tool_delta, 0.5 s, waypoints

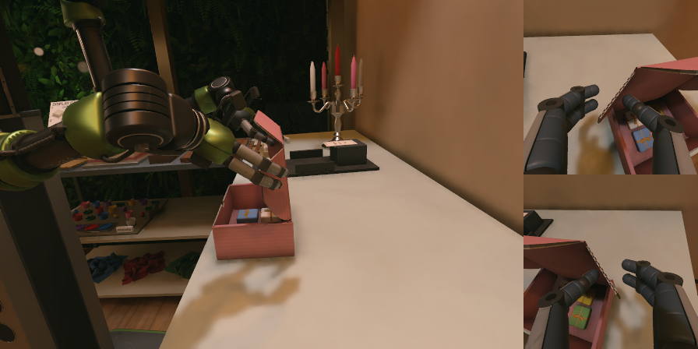R 6 145 462, 77 58 26, 27 7 -96, 31, tips 0 -25 145, 12 24 147, -12 24 147. L 18 146 740, 73 59 -35, -40 -6 -92, 33, tips 0 25 145, 12 -24 146, -12 -25 146. Base. Camera 331, -3 31 95, 100 8 0

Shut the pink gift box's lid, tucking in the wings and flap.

R499501499500500500501t500501500i500499500m500500500 L499499499500499500499t500499499i500500500m500501500 B500500500
